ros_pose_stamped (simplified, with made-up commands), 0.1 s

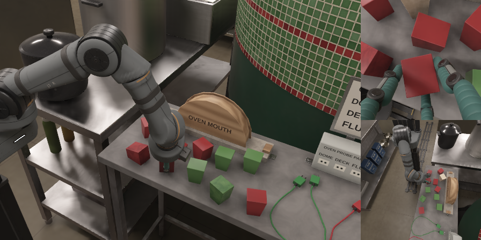R 459 383 52, -25 43 -87, 53 81 25, 58. Base. Camera 854 -283 819, -37 70 -62, 87 49 3
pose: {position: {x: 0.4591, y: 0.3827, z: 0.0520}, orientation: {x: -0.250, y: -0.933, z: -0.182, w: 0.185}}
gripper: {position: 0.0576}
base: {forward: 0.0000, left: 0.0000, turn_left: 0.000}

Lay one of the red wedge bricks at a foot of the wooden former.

pose: {position: {x: 0.4606, y: 0.3829, z: 0.0482}, orientation: {x: -0.251, y: -0.933, z: -0.183, w: 0.184}}
gripper: {position: 0.0463}
